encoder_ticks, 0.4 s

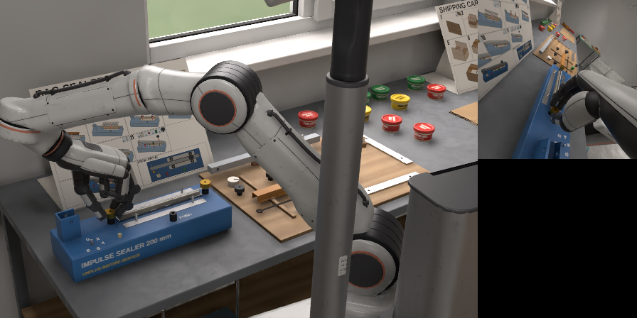R joints -47 39 70 -73 127 93, 528 329 99, 0 -8 -100, 2 -100 8, 13, tips 17 49 176, 35 82 178, 9 85 178, -15 60 80, -31 59 72. Torso joints 388. Base. Camera -729 631 887, 80 -39 -47, -43 -90 1
1510,2492,2848,1216,3496,3103,13,17,49,176,35,82,178,9,85,178,-15,60,80,-31,59,72,388,0,0,2048

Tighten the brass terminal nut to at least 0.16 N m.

1510,2492,2846,1215,3501,3102,24,18,43,176,34,90,178,9,91,178,-14,59,82,-31,58,74,388,0,0,2048
